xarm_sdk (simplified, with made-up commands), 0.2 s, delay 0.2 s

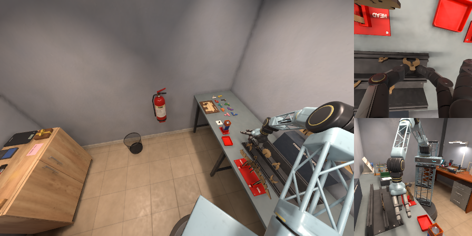R 840 16 93, 6 5 -100, 69 72 8, 18, tips 0 -21 176, 30 122 160, 0 20 178, -30 124 157. Base. Camera 8 248 979, 59 39 -71, 55 -83 0
arm.set_servo_cartesian([840.0, 16.0, 93.2, 175.3, 0.5, 136.1])
arm.set_gripper_position(101)
arm.move_thumb(0.0, -21.2, 176.1)
arm.move_index(30.3, 121.7, 159.7)
arm.move_middle(0.0, 20.2, 178.1)
arm.move_ring(-30.3, 124.5, 156.8)
base.move(0.0, 0.0, 0.0)

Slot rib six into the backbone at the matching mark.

arm.set_servo_cartesian([840.0, 15.7, 93.7, 175.3, 0.5, 136.1])
arm.set_gripper_position(0)
arm.move_thumb(0.0, -12.8, 175.2)
arm.move_index(30.3, 125.3, 156.3)
arm.move_middle(0.0, 11.3, 176.7)
arm.move_ring(-30.3, 124.2, 157.1)
base.move(0.2, 0.0, 0.0)
